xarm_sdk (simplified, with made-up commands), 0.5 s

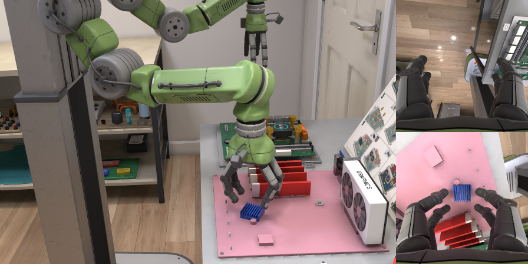R 402 -318 50, 2 0 -100, -93 37 -2, 50, tips 18 -33 147, 18 33 147, -18 33 147, -18 -33 147. L 435 355 169, 0 0 -100, 13 -99 0, 126, tips 18 74 147, 18 -74 147, -18 -74 147, -18 74 147. Base. Camera 368 -1186 588, -8 91 -41, 100 7 -4
right.set_servo_cartesian([402.0, -318.0, 49.6, -179.0, 0.7, -111.9])
right.set_gripper_position(339)
right.move_thumb(18.5, -33.1, 146.7)
right.move_index(18.4, 33.2, 146.5)
right.move_middle(-18.4, 33.3, 147.1)
right.move_ring(-18.4, -33.0, 146.8)
left.set_servo_cartesian([435.2, 355.3, 168.8, 179.9, 0.2, 7.6])
left.set_gripper_position(850)
left.move_thumb(18.4, 74.0, 146.6)
left.move_index(18.4, -74.1, 146.5)
left.move_middle(-18.4, -74.1, 146.5)
left.move_ring(-18.4, 74.1, 146.5)
base.move(0.0, 0.0, 0.0)

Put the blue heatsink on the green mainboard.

right.set_servo_cartesian([402.0, -318.6, 41.7, -178.6, 0.2, -112.3])
right.set_gripper_position(341)
right.move_thumb(18.5, -33.1, 146.6)
right.move_index(18.4, 33.3, 146.5)
right.move_middle(-18.4, 32.5, 147.0)
right.move_ring(-18.4, -33.1, 146.8)
left.set_servo_cartesian([435.0, 355.6, 168.8, 179.9, 0.2, 7.6])
base.move(0.2, 0.1, 0.0)
